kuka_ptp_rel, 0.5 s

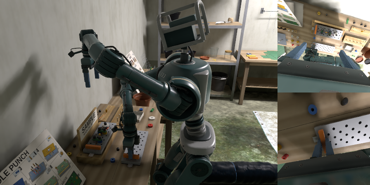R joints 75 -16 -104 87 76 -80 107, 267 162 45, 0 0 -100, -1 -100 0, 13. L joints 128 22 -103 81 -56 97 -122, 460 83 408, 0 0 -100, 0 -100 0, 110. Torso joints 416. Base. Camera 50 1035 781, 17 -90 -40, -98 -18 -2

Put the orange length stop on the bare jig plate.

R: PTP_REL {A1 -0.69, A2 -0.08, A3 -0.58, A4 -0.60, A5 -0.55, A6 0.50, A7 -0.25}
R: GRIP(0.0)
